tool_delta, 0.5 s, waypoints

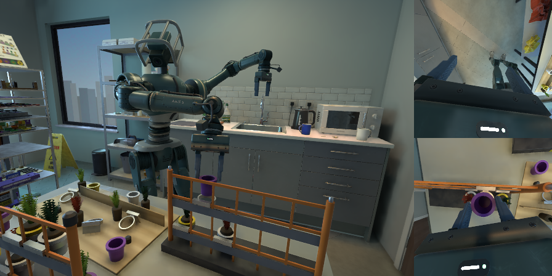R 10 236 553, -5 92 -38, -99 0 14, 53. L 317 -3 1199, 0 100 0, -70 0 -71, 110. Base. Camera 482, 1 22 98, 100 -3 0

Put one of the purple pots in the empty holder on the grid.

R492502526500500500495 L500500500 B500500500
